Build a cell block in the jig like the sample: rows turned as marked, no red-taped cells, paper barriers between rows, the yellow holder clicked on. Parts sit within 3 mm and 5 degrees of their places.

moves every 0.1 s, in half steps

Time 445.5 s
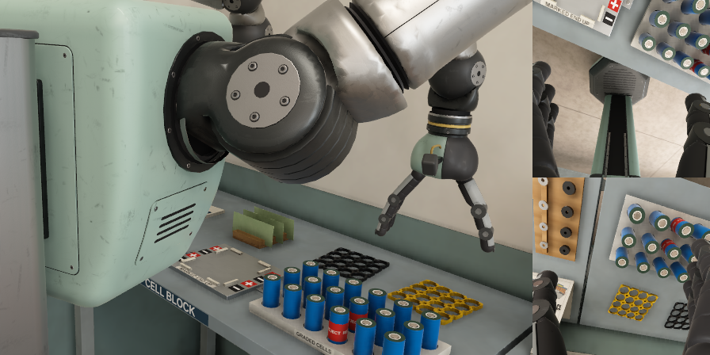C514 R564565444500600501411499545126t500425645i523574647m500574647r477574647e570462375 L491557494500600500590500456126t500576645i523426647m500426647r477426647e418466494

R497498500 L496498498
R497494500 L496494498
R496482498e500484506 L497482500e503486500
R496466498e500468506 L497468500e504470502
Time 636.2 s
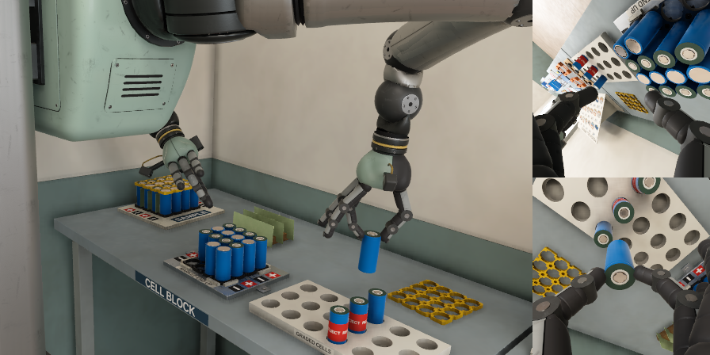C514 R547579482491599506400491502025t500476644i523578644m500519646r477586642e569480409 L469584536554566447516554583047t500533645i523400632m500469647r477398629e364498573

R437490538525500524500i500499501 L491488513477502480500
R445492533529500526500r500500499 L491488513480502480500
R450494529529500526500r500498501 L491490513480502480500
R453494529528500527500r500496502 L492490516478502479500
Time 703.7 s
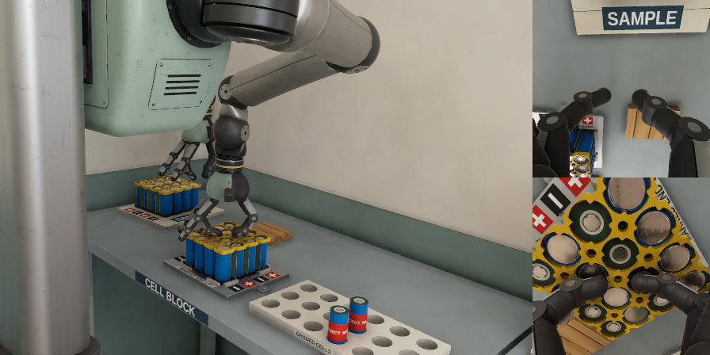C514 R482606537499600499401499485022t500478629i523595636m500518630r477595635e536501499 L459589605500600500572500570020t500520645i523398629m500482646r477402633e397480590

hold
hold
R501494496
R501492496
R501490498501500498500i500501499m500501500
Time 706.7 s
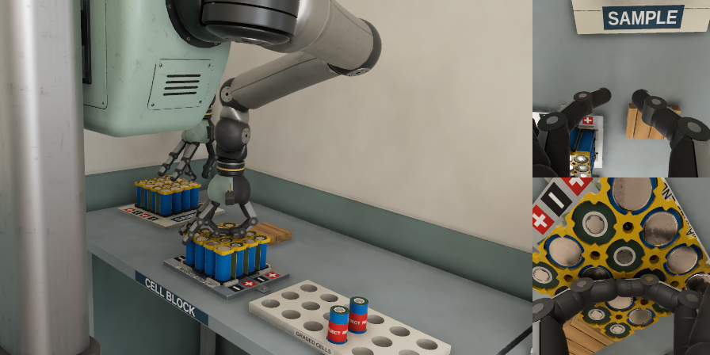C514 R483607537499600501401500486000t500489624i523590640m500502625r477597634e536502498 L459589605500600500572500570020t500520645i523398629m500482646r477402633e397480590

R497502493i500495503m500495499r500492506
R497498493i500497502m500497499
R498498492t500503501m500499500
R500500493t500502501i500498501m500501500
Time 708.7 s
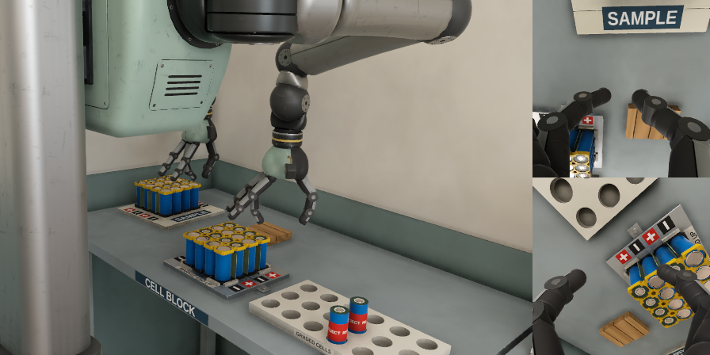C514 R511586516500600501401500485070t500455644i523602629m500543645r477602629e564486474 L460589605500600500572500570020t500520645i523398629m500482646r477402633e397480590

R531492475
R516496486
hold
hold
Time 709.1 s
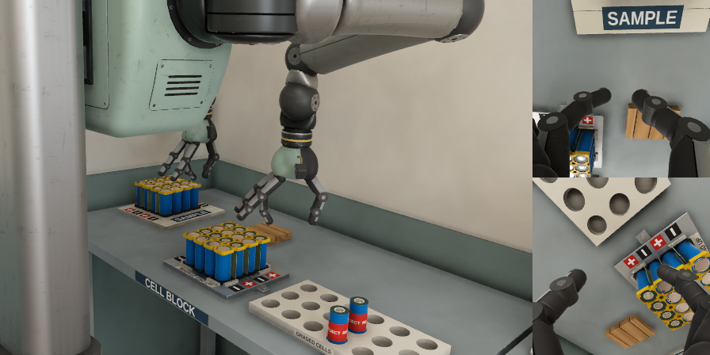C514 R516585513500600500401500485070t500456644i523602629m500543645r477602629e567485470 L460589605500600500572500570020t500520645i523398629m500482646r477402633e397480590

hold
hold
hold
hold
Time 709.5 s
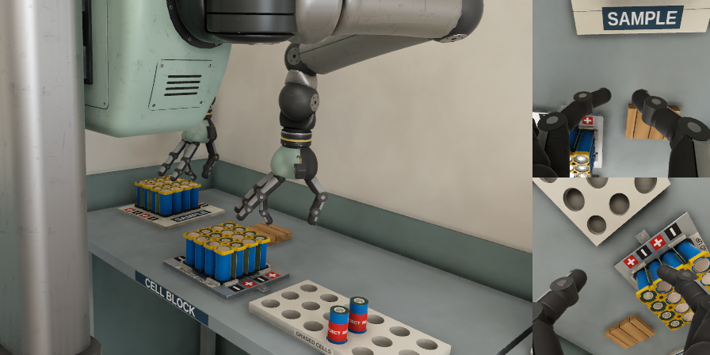C514 R515585513500600500401500485069t500456644i523602629m500543645r477602629e567485470 L459589605500600500572500570020t500520645i523398629m500482646r477402633e397480590

hold
hold
hold
hold
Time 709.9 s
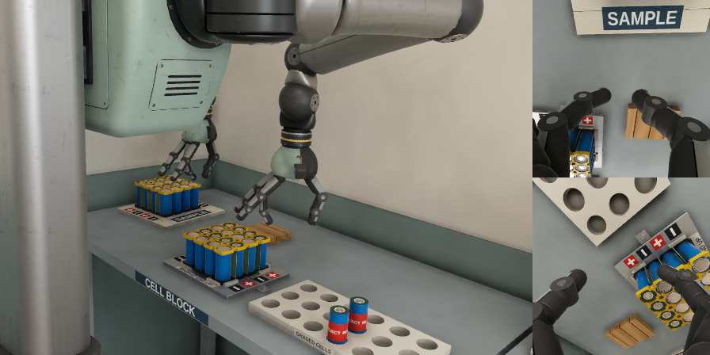C514 R515585513500600500401500485069t500456644i523602629m500543645r477602629e567485470 L460589605500600500572500570020t500520645i523398629m500482646r477402633e397480590

done
